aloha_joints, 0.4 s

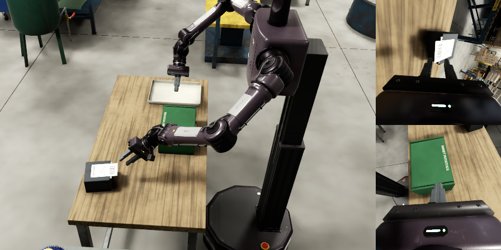R joints 81 67 -118 92 -29 34 -144, 456 -240 188, 6 71 -70, 100 -8 0, 0. L joints 51 41 -89 78 -6 -44 9, 645 232 124, 73 13 -67, 66 11 74, 30. Torso joints 903. Base. Camera 354 1398 1332, 2 -76 -65, -100 -5 3
[0.891, 0.718, -1.548, 1.366, -0.099, -0.776, 0.156, 0.27, 1.417, 1.166, -2.059, 1.604, -0.510, 0.594, -2.514, 0.00, 0.903, 0.000, 0.000, 0.000]

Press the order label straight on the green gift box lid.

[0.875, 0.625, -1.561, 1.180, -0.063, -0.683, 0.138, 0.30, 1.416, 1.165, -2.059, 1.603, -0.509, 0.595, -2.513, 0.00, 0.903, 0.000, 0.000, 0.000]
